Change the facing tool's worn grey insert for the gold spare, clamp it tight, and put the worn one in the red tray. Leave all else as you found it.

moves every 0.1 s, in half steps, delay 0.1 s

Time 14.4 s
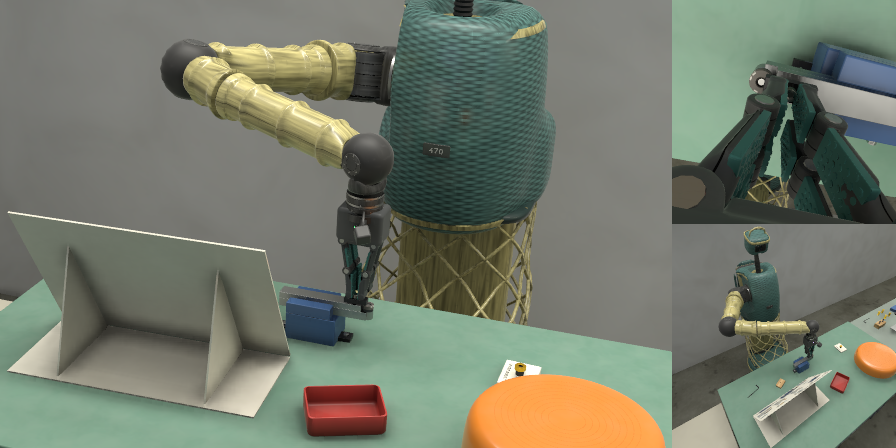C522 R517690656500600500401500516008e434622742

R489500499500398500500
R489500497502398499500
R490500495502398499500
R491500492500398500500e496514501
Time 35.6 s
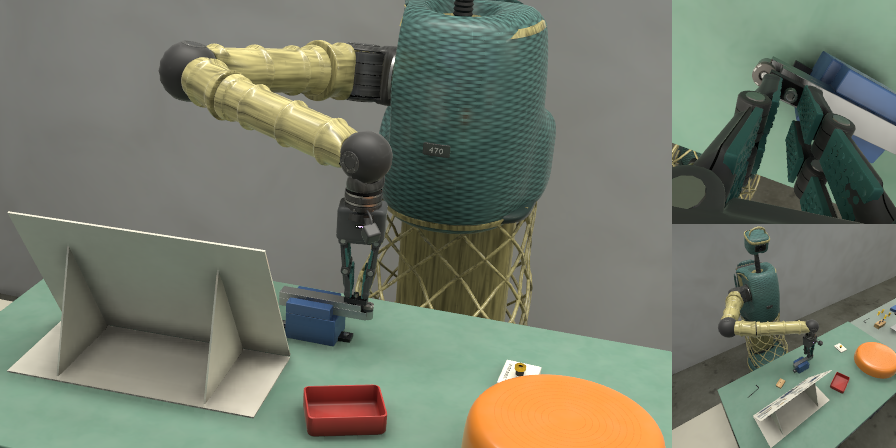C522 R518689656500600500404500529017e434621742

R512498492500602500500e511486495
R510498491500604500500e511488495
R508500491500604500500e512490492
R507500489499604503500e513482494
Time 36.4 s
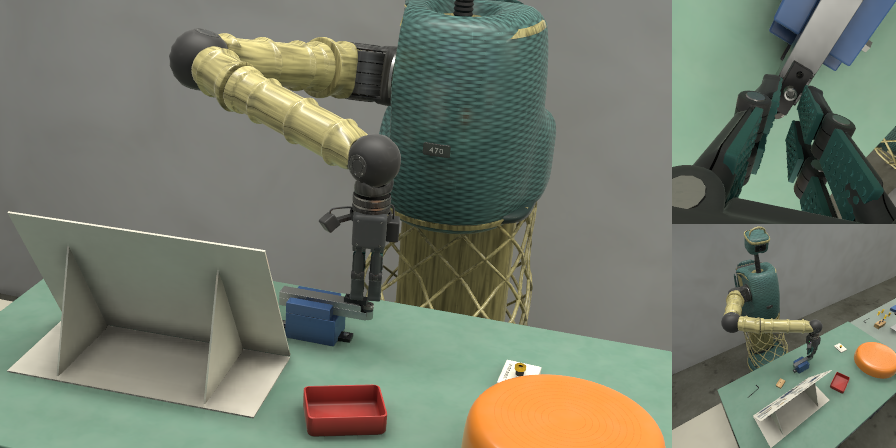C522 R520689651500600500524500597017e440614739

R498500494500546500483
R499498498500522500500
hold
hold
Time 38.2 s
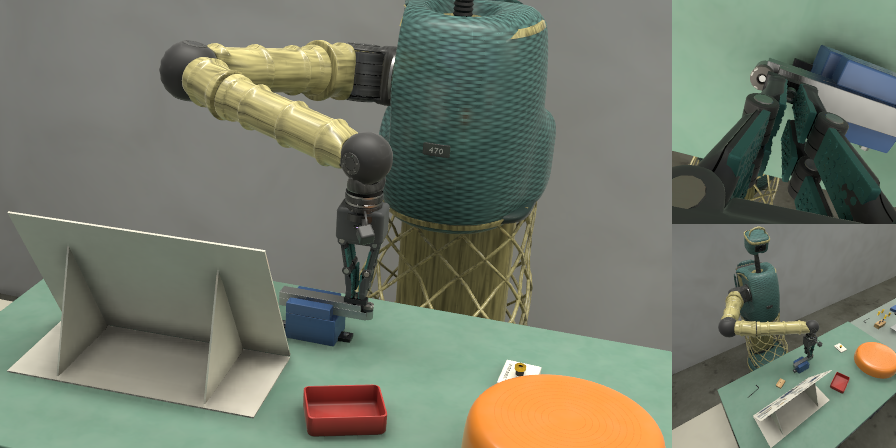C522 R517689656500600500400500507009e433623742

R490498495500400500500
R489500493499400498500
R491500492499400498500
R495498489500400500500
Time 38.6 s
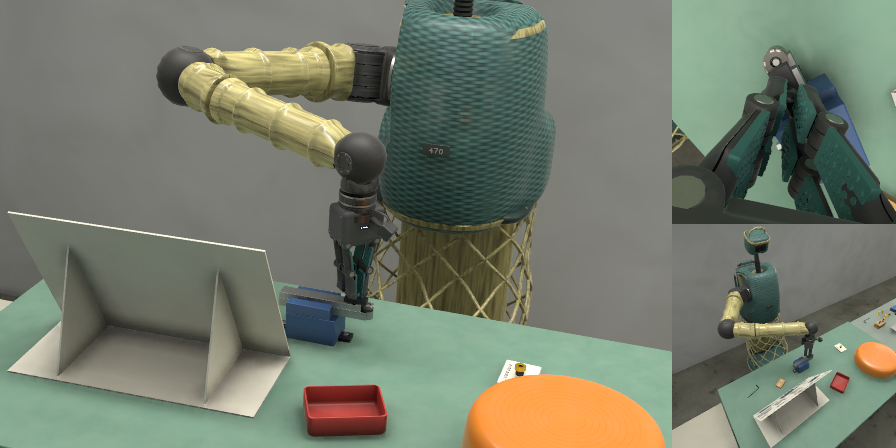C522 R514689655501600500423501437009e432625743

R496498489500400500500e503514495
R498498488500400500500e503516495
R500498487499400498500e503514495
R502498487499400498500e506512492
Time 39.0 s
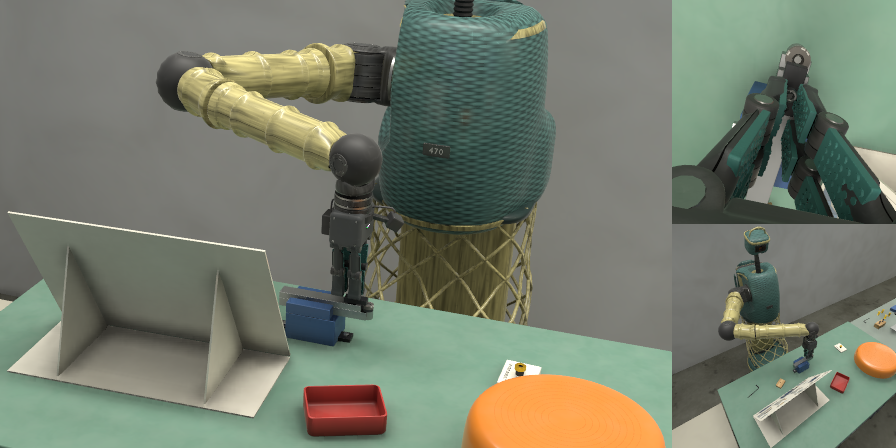C522 R513689653500600501486501401009e432628742

R507498487499400498500e508510491
R508498487499400498500e508512491
R511498488499400498500
R512498490499398498500
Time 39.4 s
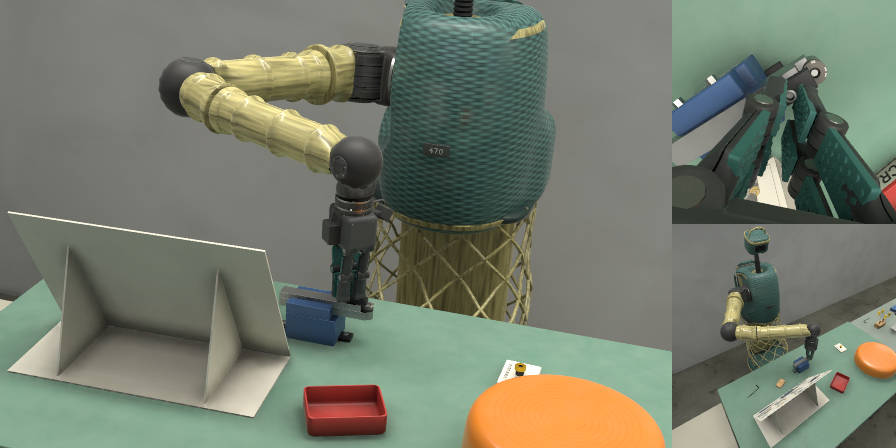C522 R513689650500600501557501418009e434630740

R514498491499396498500
R515498495499396498500
R516498497499396498500e506510494
R516498499499396498500e505516494
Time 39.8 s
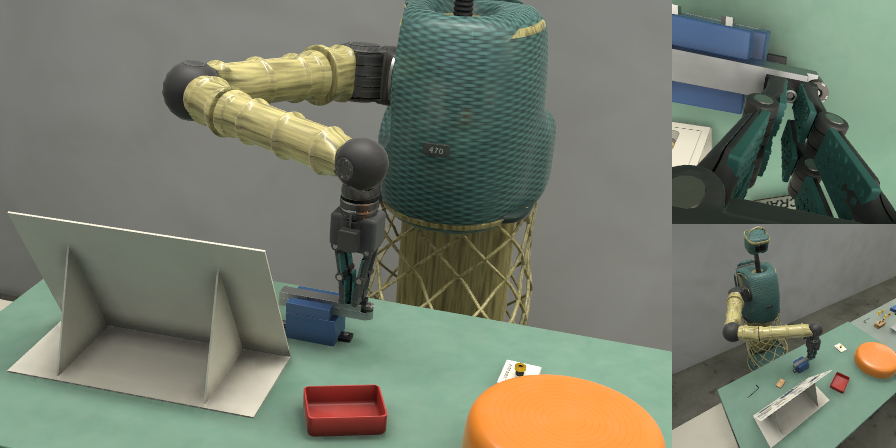C522 R516689649500600500598500481009e436631738

R515498502499400498500e505512494
R514498504499404498500e503504497
R511498503502430499500e502502499
R507498502502460499510e503504497
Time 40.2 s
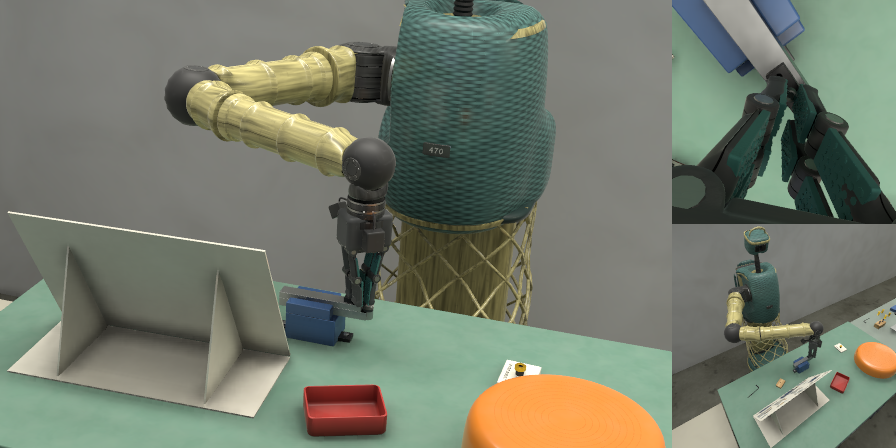C522 R518689649500600500587500550009e437633737

R504498501499484498508
hold
R501500502500500500500
hold
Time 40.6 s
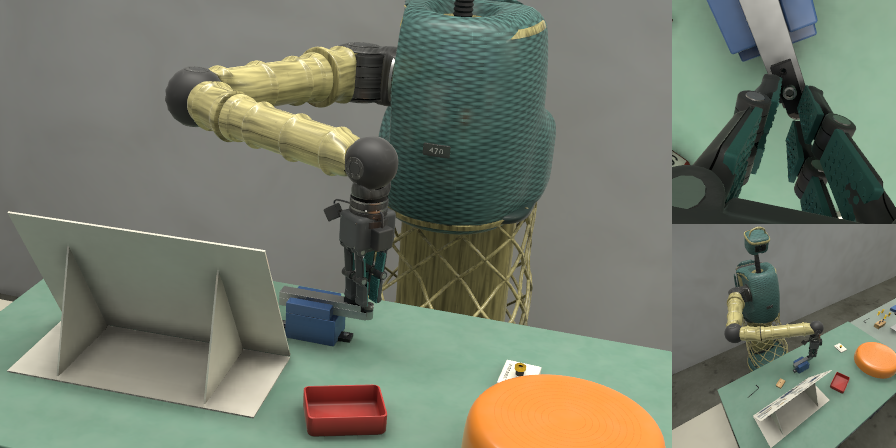C522 R519689649500600500580500560017e437633737

R500500500
hold
hold
R495498497500542500500
R490498495500586500500
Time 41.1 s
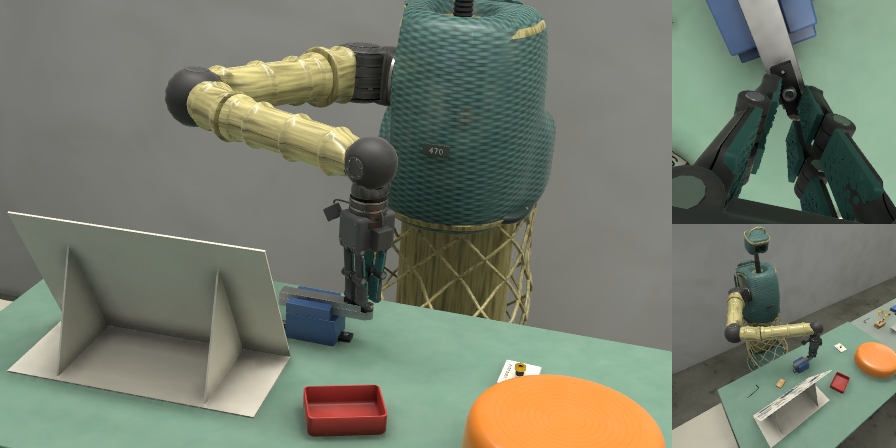C522 R519689649500600500587500550017e437633737

R488498495500604500500e497494503
R487498500500604500500e495500504
R488498502500602500500
R489500504501604502500
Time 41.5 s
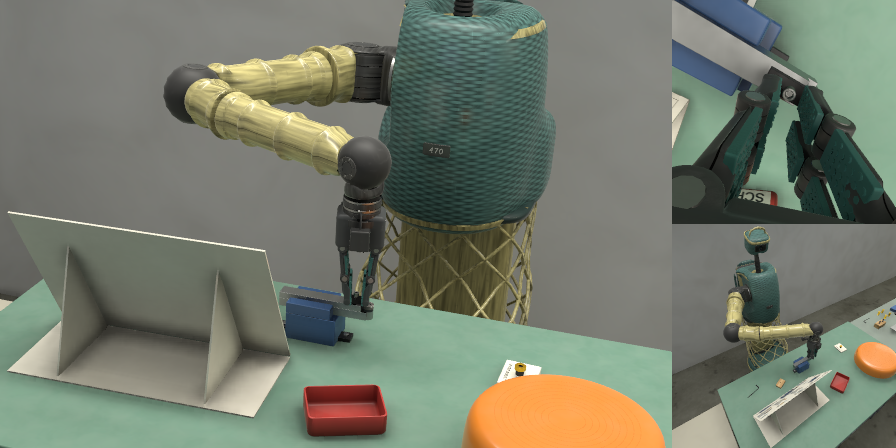C522 R516689649501600500597499475017e436631739

R490500507501604502500
R490498509498604501500e490492509
R491498511498602501500e488498510
R493500511500602500500
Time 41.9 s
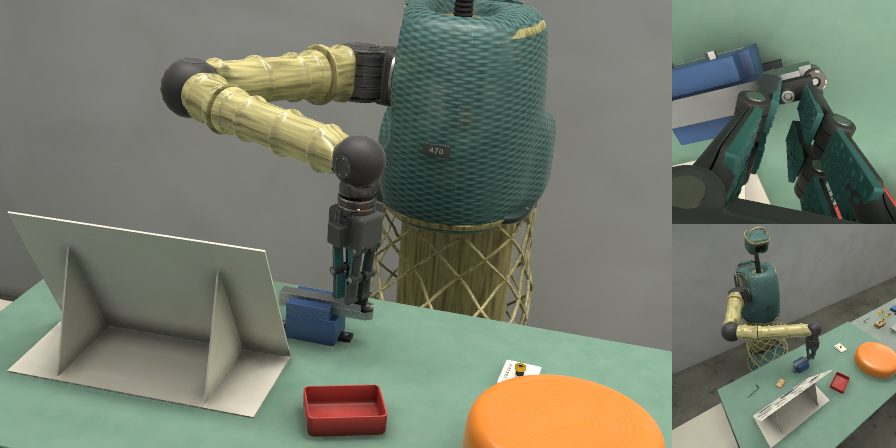C522 R513689651500600500553500415017e434630741

R497500511500600500500
R500500513500600500500
R502498514500600500500e495492506
R502500514500600500500e495494506
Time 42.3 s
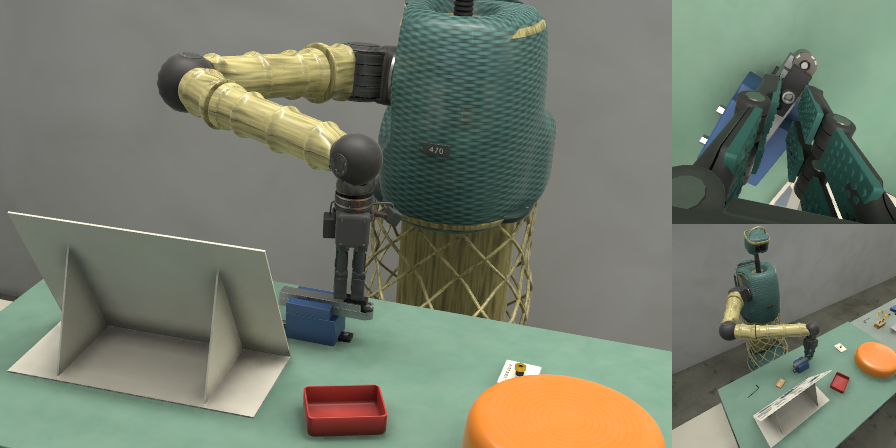C522 R513689653500600500480500402017e432627742

R505500511501598502500e501488502
R507498510501600502500e501488502
R511498509500600500500
R511500507500600500500
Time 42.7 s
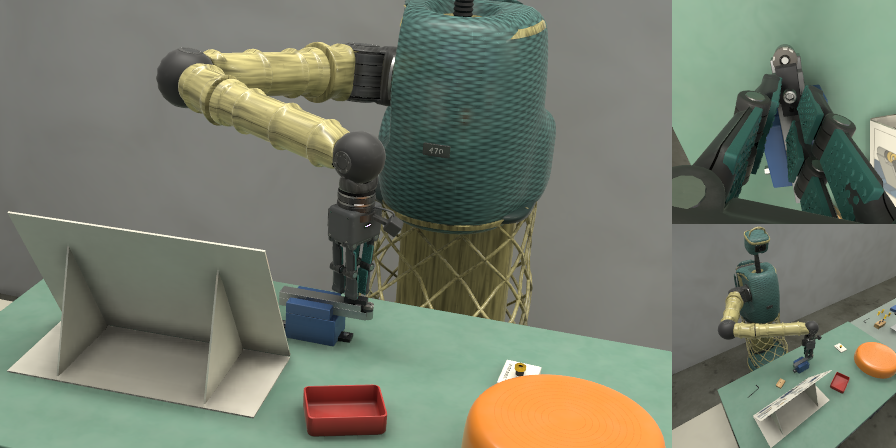C522 R515689655500600500420500441017e432625743

R512500505500600500500
R514498504500598500500e507490496
R513498502498600501500e507490496
R512500498499602503500e509486495
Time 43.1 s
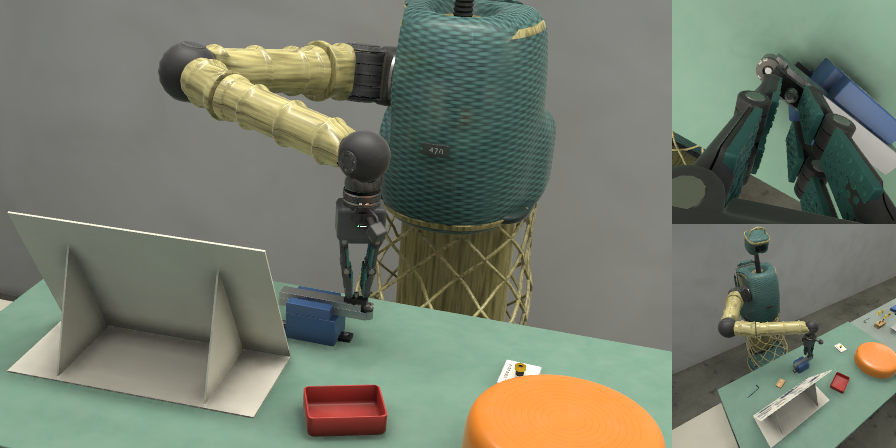C522 R517689656500600500401500510017e433622742

R513500496500604500500e512486492
R513500494500604500500e514484491
R510500491500602500500e513482494
R507500489500598500500e514488491
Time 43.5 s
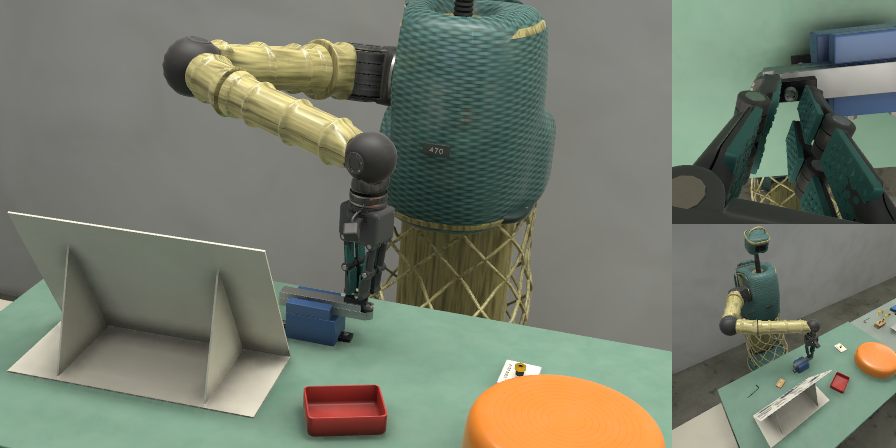C522 R519689655500600500436500577017e436618741

R505500490500582500500e510494493
R505502494501556502500
R501500497500528500483
R500500500498510501500
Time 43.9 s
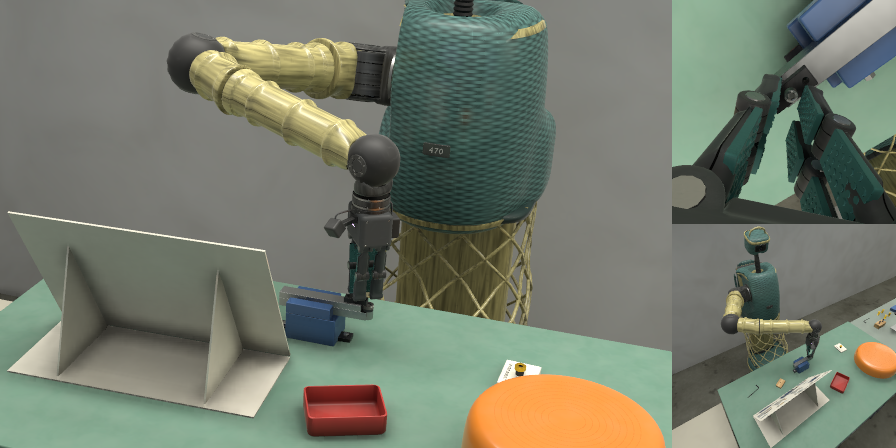C522 R520689653500600501475500597014e438617740

hold
R500498500500500500500
hold
hold
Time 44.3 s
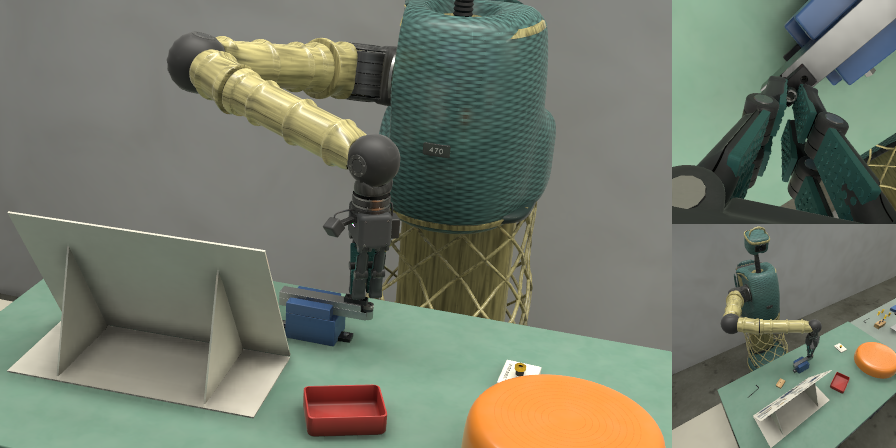C522 R520689653500600500476500597009e438617740

R497498505500456500500
R495498510500412500500
R493498511500396500500
R490498509500394500500e487520506
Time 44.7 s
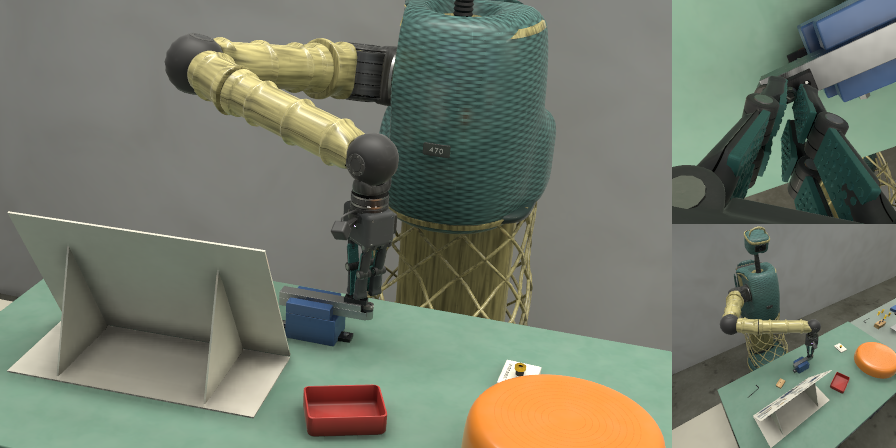C522 R519689655500600500432500574009e436618741

R489498505500396500500e487522506
R489498504500398500500e489518505
R488498502500398500500
R489498499500398500500
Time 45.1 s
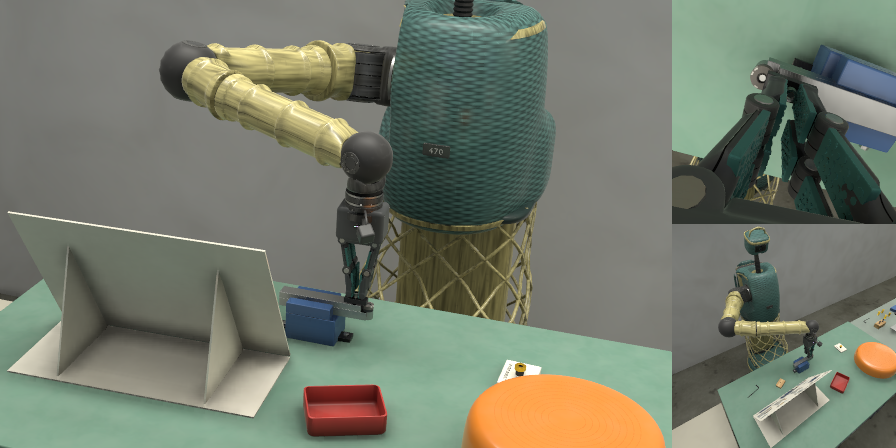C522 R517689656500600500400500507009e433622742

R489498497500398500500
R489498493500398500500e494516502
R491498492500398500500e497516499
R493498490499398498500e497516499
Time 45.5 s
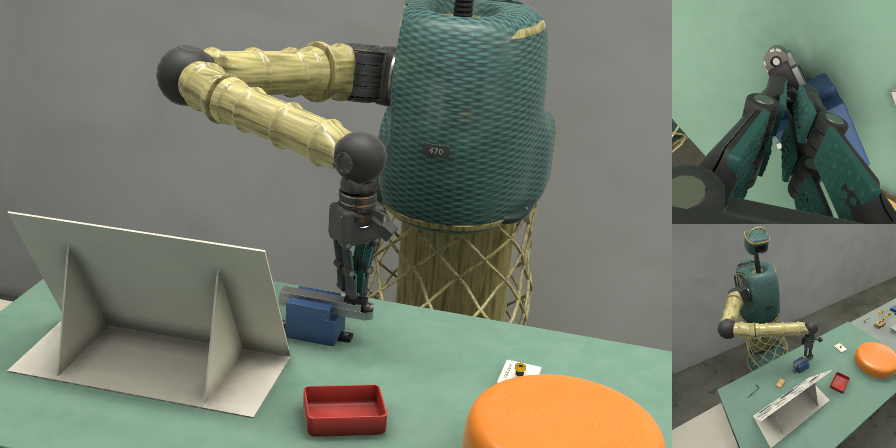C522 R514689656500600501423500436009e432625743

R495498489499400498500e499512498
R498498488499400498500e503512495
R500498487500400500500e505510494
R502498487499398498500e506514492
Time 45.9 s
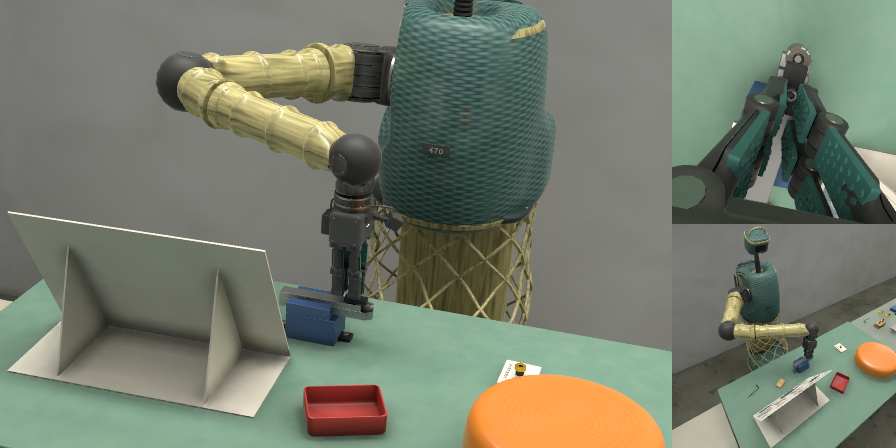C522 R513689653500600501486501401009e432628742

R504498486499398498500
R507500487499400498500
R509500489500400500500
R512500490500398500500
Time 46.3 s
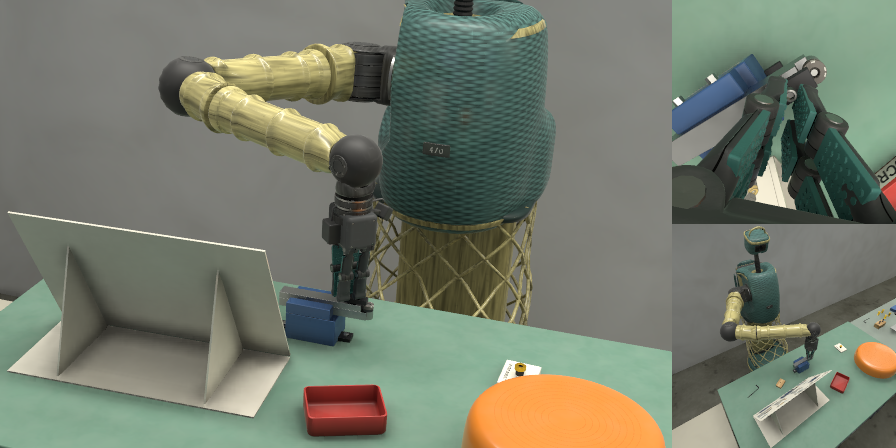C522 R513689650500600500558500418009e434629740

R514498491499396498500e510510491
R515496493499398498500e508516491
R514496498500406500500
R512496498500420500500
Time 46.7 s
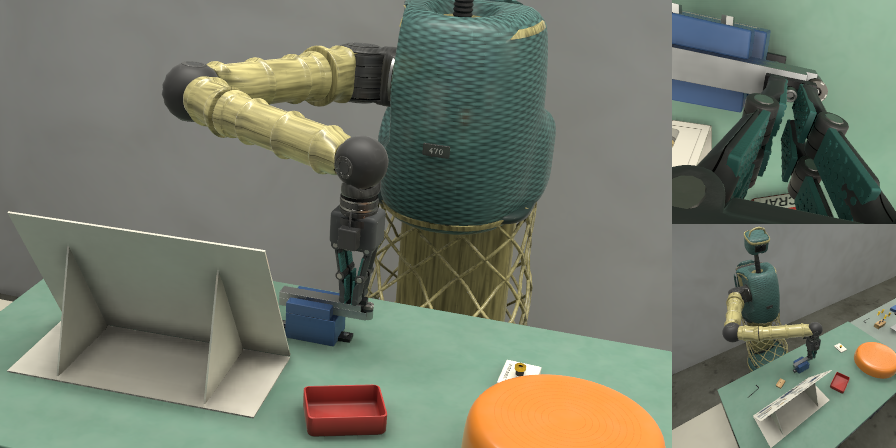C522 R516688649500600500598500479009e436631739

R508498500500446500500
R504498501500472500500
R503500501500490500500
hold
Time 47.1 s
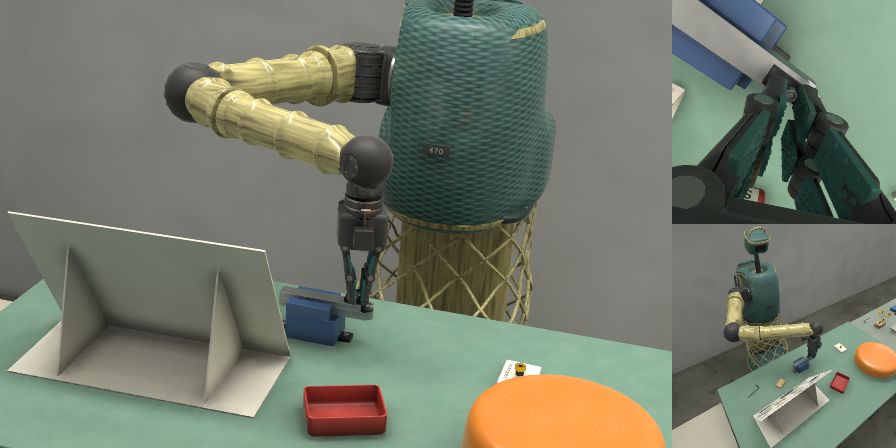C522 R517688649500600500600500505009e436631738

hold
R500498500
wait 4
R500498500500498500517
hold
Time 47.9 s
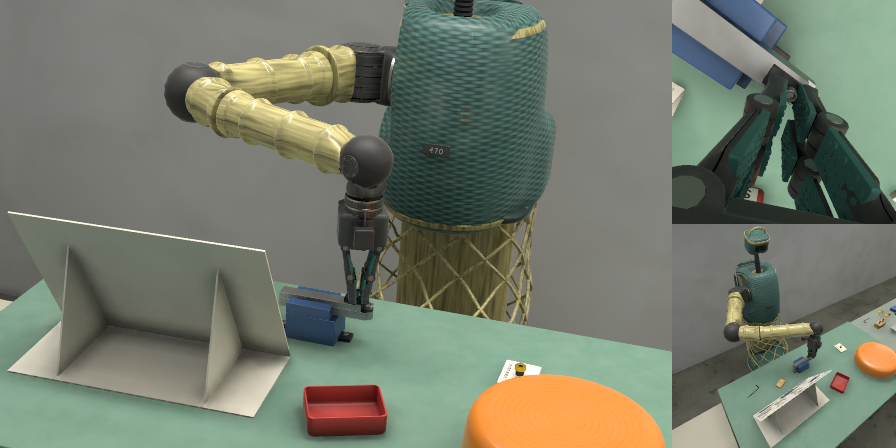C522 R517688649500600500600500506012e436631738

R500500500500500500500
hold
R501498502499508498503
R497490505498526492500
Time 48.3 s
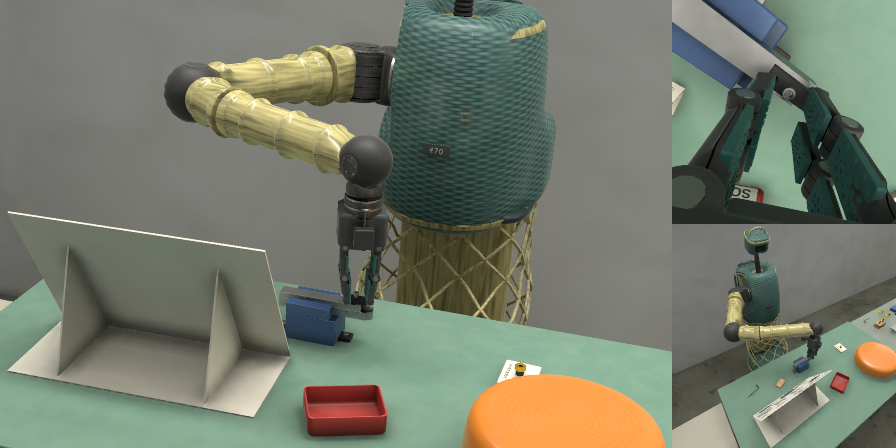C522 R517688649501600500600499504029e436631738

R493484511498546486500
R492484515500566479500e462514533
R495488516502582474505e459520536
R500490515506586471500e461522535
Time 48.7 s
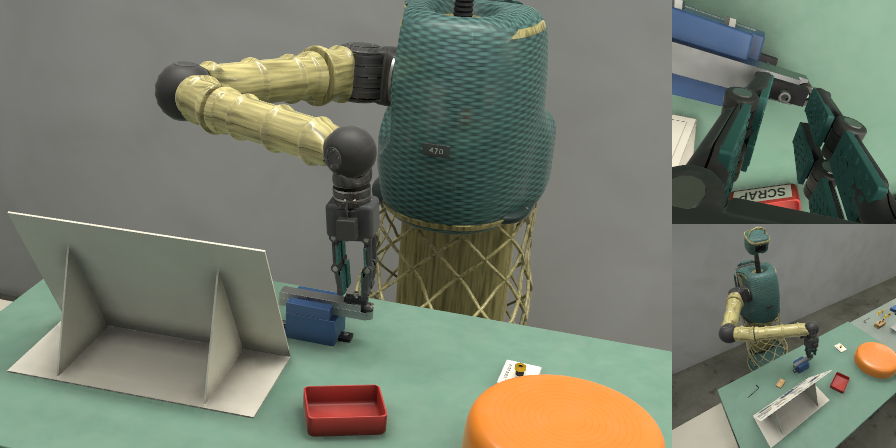C522 R515685652514599496590486459034e429633745

R504488513509586470500e461520537
R508488512513586469500e466520534
R511490507517584467504
R513494502523584466500
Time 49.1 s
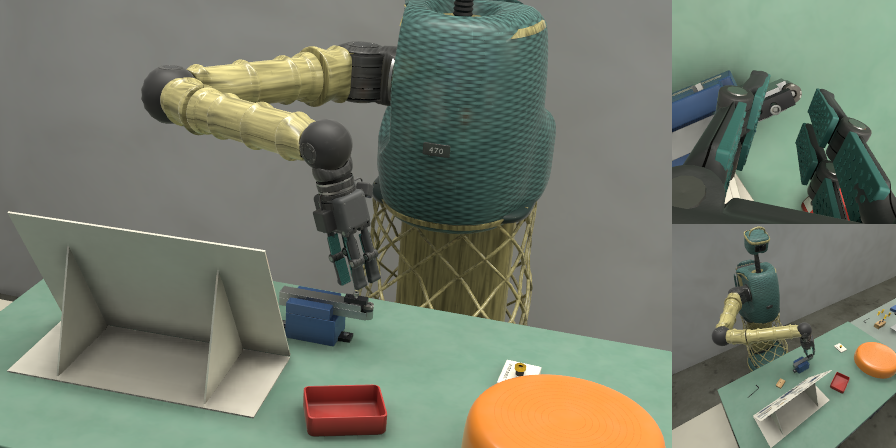C522 R517682654532594490543477413038e422637751

R511496496525582465500
R510498493527576464500
R508500491525566467500
R503502491521546474500
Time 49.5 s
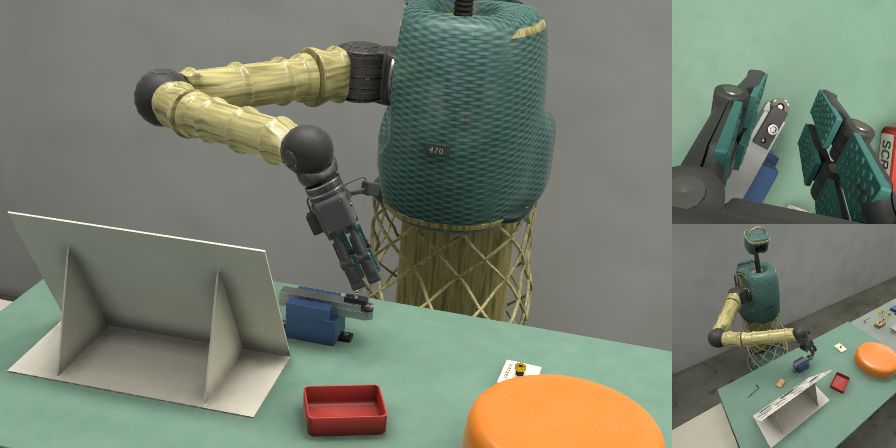C522 R519682653548586485485492402038e418640756

R502502493514530485503
R501502496506514494500
R502500499
hold
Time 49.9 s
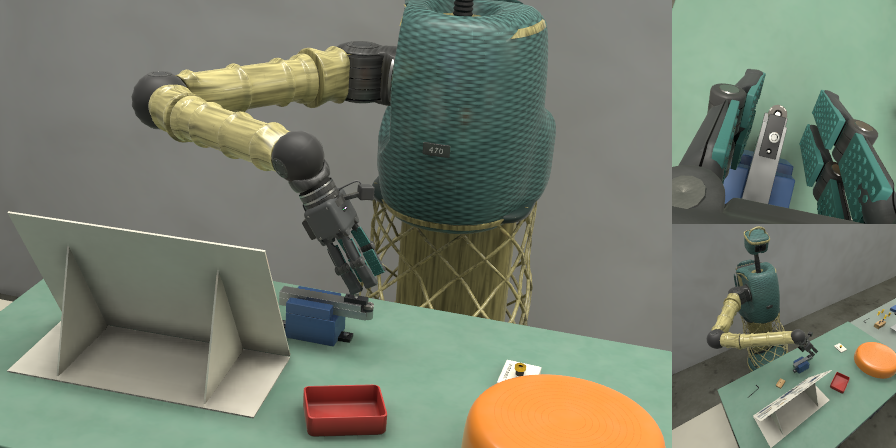C522 R519682652552584484471500404041e417641757

hold
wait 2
R499512503500500500484e497516503
R497522503500502500480e495520506
R496528501e495514506
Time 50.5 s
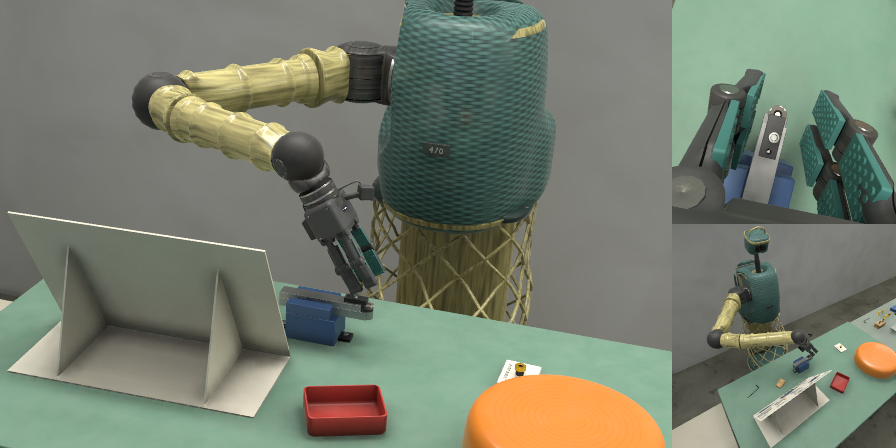C522 R519684652552584484471500404038e417644757

R498524501
R501520502
R503516501
R502508499
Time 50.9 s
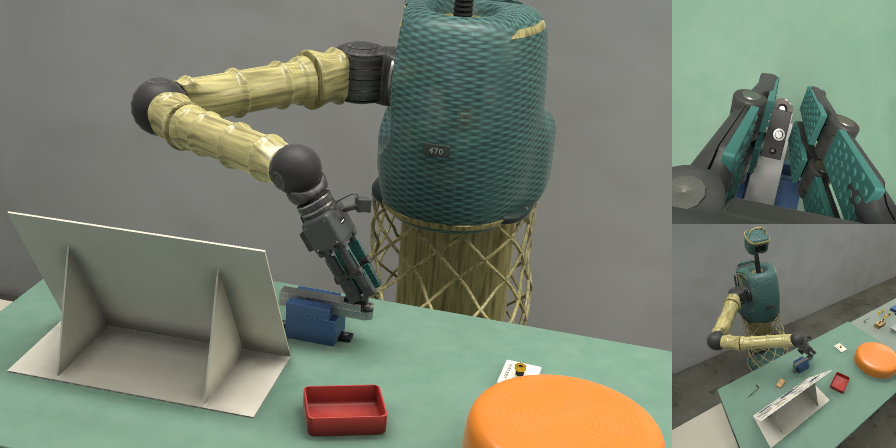C522 R518689652552584484470500404021e416645758

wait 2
R500500500
R500498500
R502496499
R502496499500500500479
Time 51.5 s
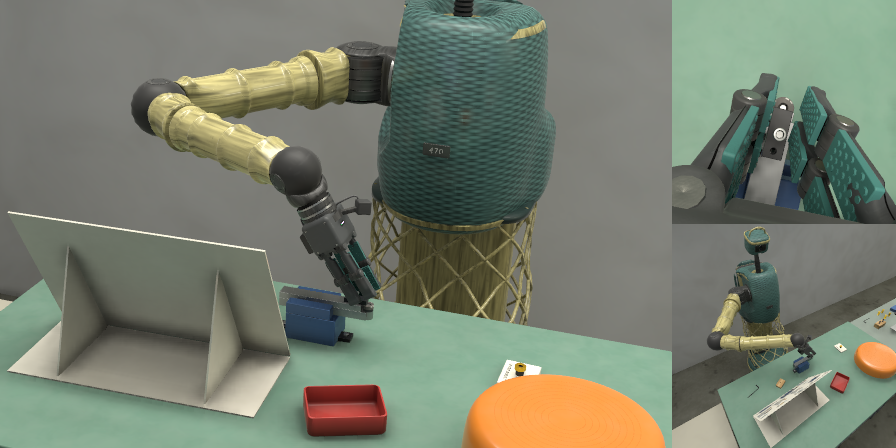C522 R518689652552584484470500404021e416645758

hold
hold
hold
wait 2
R501494502
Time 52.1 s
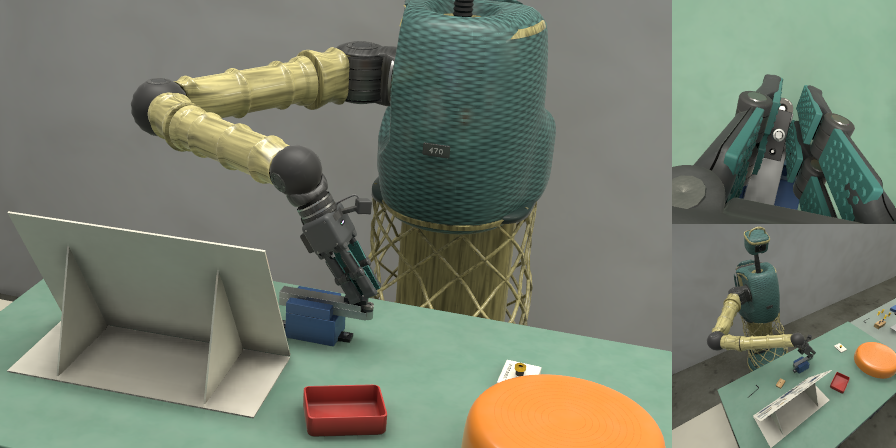C522 R518689652552584484470500404015e416645758

R501490502
hold
R502494499
hold
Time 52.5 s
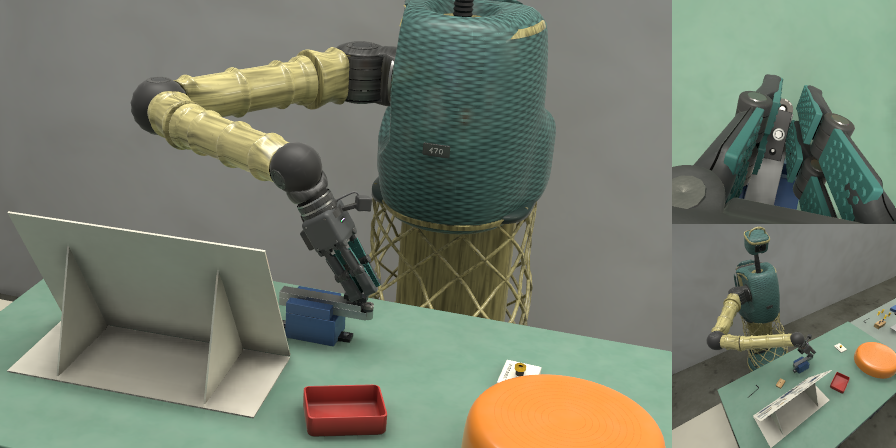C522 R518687652552584484470500404015e416644758

R500496500
hold
hold
R502498499
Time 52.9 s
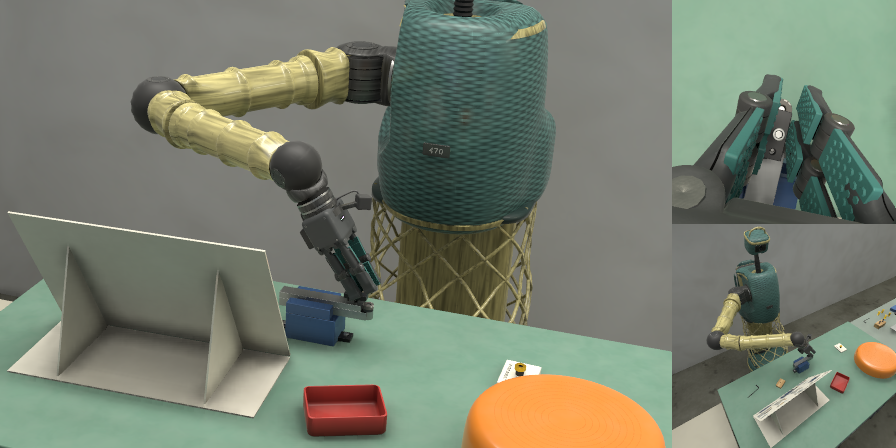C522 R518687652552584484470500404015e416644758

hold
hold
R500498500
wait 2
R493486504
R479476507
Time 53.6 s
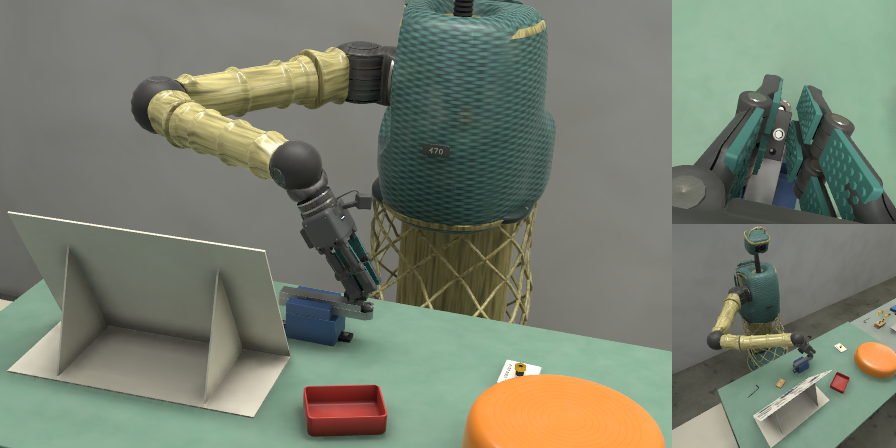C522 R518686652552584484470500404015e416644758

R456480514
R437494520
R427500523
R427502523502498499500
